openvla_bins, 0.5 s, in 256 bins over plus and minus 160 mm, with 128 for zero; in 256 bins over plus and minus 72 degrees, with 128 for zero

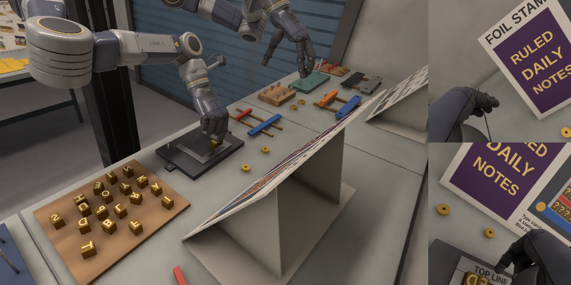R 0 -22 689, -5 81 59, 63 48 -61, 14, tips 15 27 124, 15 66 125, 6 44 65, -10 42 58, -22 41 52. L 188 -203 661, -5 81 59, -75 -42 51, 96, tips 15 12 123, 21 -106 124, 4 -106 125, -13 -107 122, -28 -104 102. Base. Camera 1305, 5 -81 -59

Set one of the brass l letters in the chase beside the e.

69 161 65 129 123 124 40 128 127 128 127 129 128 128 128 133 128 127 132 128 126 133 128 128 128 128 128 128 255 128 128 128 128 128 128 128 128 128 128 128 128 128 128 128 128 128 128
